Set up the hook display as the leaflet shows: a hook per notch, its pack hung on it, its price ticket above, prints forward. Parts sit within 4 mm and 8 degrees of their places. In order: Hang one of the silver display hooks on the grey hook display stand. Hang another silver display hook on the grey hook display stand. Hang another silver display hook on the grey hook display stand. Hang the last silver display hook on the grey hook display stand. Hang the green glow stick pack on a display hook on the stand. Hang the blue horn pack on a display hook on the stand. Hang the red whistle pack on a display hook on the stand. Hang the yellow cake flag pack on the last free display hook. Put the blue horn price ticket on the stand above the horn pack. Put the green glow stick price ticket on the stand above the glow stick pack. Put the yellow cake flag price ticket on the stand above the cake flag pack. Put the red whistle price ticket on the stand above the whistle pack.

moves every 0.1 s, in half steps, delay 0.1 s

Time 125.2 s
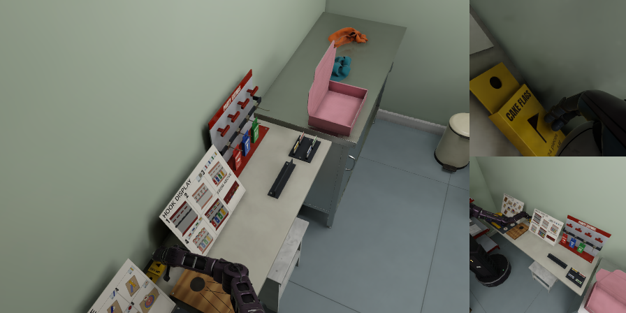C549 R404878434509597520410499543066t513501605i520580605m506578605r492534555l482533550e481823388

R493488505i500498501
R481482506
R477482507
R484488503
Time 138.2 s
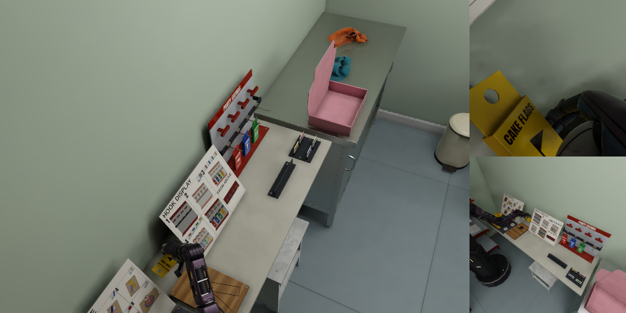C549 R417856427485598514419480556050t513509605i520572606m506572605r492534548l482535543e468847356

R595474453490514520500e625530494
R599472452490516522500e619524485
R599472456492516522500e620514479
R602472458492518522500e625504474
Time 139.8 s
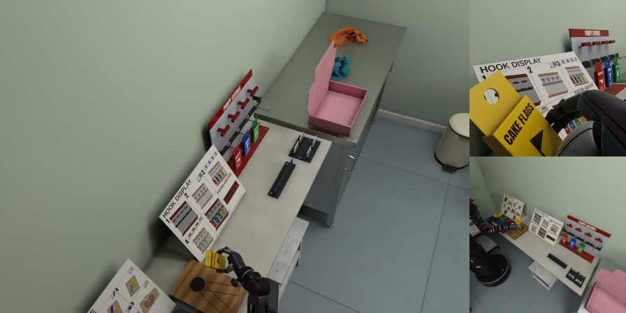C549 R464845416417551523510474596050t513509605i520572606m506572605r492534548l482535543e491861325

R467526529486534542500
R468522527486530535500
R474518521489524529500
R480514514492516520500
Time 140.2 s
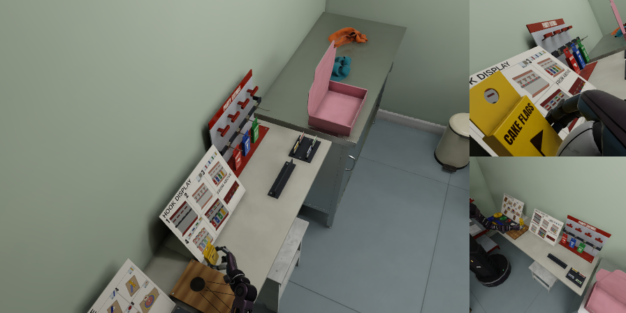C549 R457850423412529539538493592050t513509605i520572606m506572605r492534548l482535543e472856321

R489508506496510509500
hold
hold
R500498498500500500500
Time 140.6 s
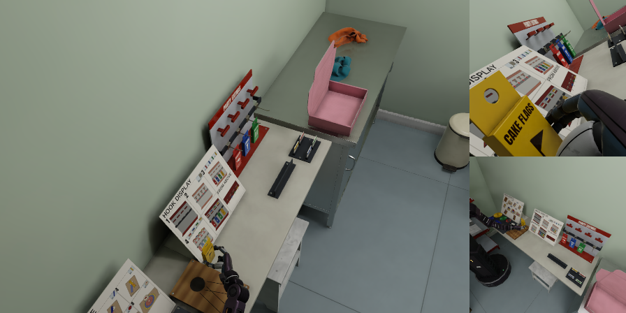C549 R454851426414522545546500589050t513509605i520572606m506572605r492534548l482535543e466853321

hold
B499499500
B497497500
B493493500
B489489500
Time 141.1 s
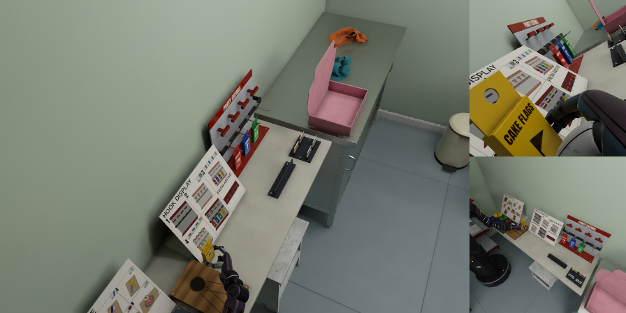C549 R454851426414523545546500589050t513509605i520572606m506572605r492534548l482535543e466853321

B484485500
R504500501 B480481500
B476477500
B473473500
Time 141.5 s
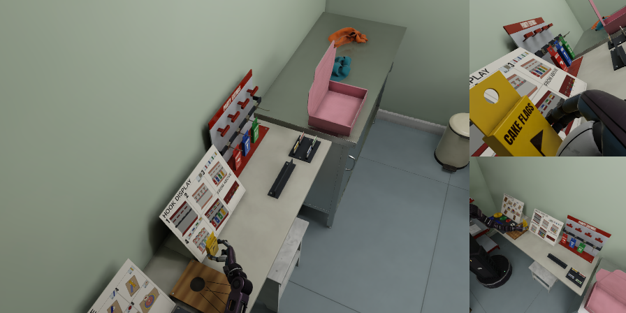C549 R459851434414523545546500589050t513509605i520572606m506572605r492534548l482535543e470853329

B469469500
B466466500
B462464500
B459460501
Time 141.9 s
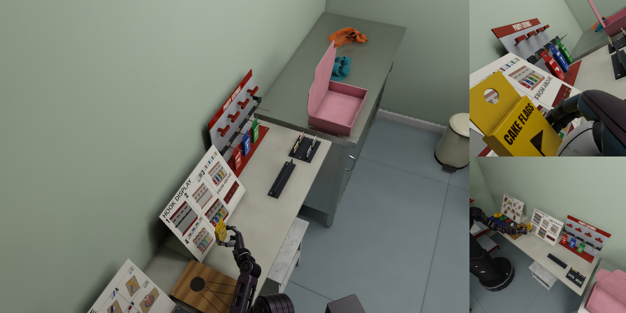C549 R467851451414523545546500589050t513509605i520572606m506572605r492534548l482535543e479853346

B457457501
B454455500
B452454500
B450451500
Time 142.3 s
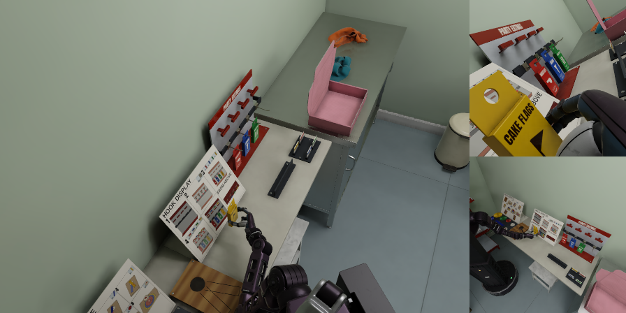C549 R479851473413523545546500589050t513509605i520572606m506572605r492534548l482535543e491853368

B450450500
B448449500
B447449501
B447449501
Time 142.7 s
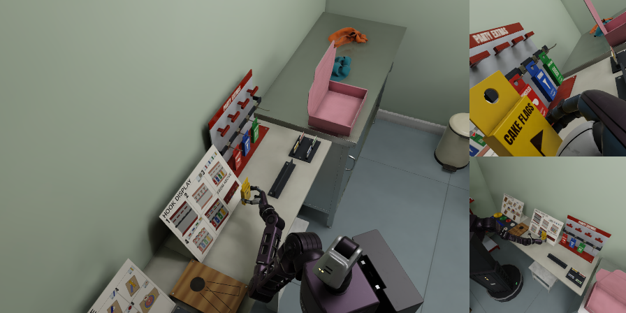C549 R494851501413523545546500589050t513509605i520572606m506572605r492534548l482535543e505853396

B447449500
B447448500
B447448500
B449449500
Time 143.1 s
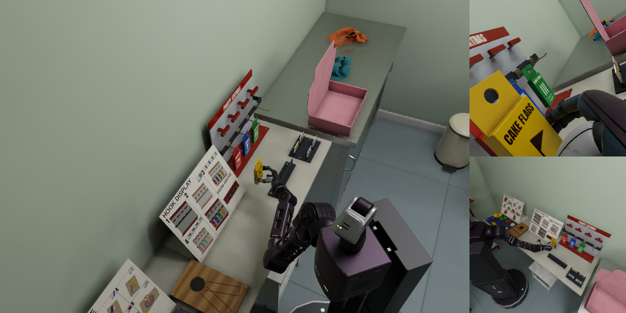C549 R508851528413523545546500589050t513509605i520572606m506572605r492534548l482535543e520853424

B450451500
B451452501
B453455501
B456457500
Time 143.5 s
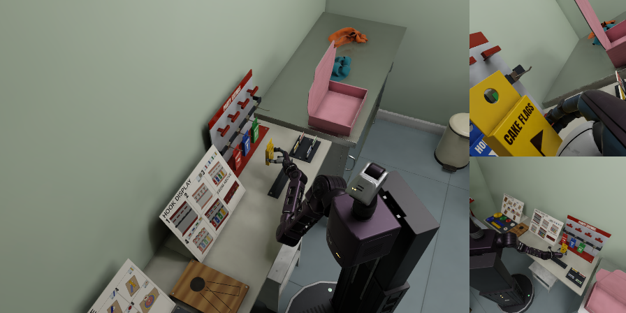C549 R522851556413523544546500589050t513509605i520572606m506572605r492534548l482535543e534853451

Rt502516498i500492499m499492499r500501499l500501499 B459460500
B461461500
B464465500
B467468500
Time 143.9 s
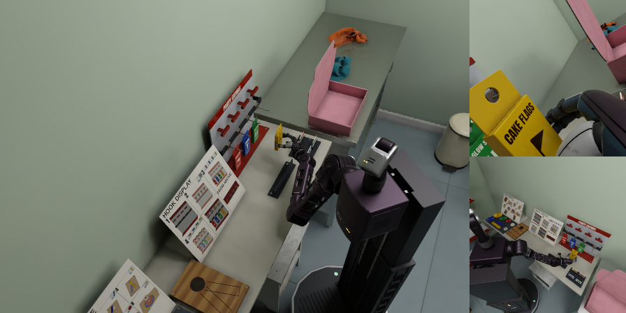C549 R534851578413523544546500589050t513509605i520572605m505571605r492535547l482535543e546853473

B471472500
B475475500
B479479500
B482483500
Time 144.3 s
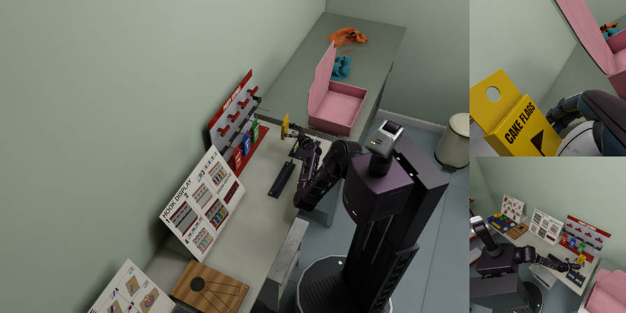C549 R543851594413522544546500589050t513509605i520572605m505571605r492535547l482536542e554853489

B486487500
B491491500
Rt500516498r499501500 B496496500
hold
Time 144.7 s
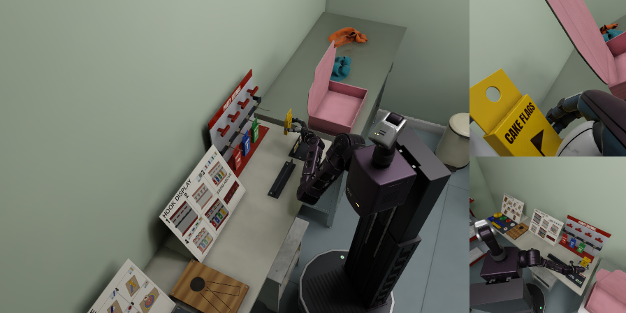C549 R547851602413522544546500589050t513509605i520572605m505571605r492535547l482535542e558853497

hold
hold
hold
hold
